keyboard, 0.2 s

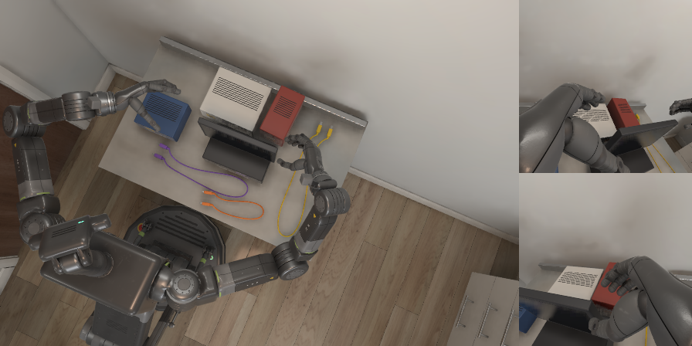R 73 1100 229, -71 64 28, 37 1 93, 50, tips 15 14 124, 21 79 125, 4 79 125, -12 80 122, -27 82 109. L -259 1042 335, 79 49 -37, -44 2 -90, 96, tips 15 12 123, 21 -106 124, 4 -106 125, -13 -107 122, -28 -104 102. Base. Camera 1363, 0 99 15, 100 0 0

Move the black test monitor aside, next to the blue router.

L> d14 f8 s2 i1 j2
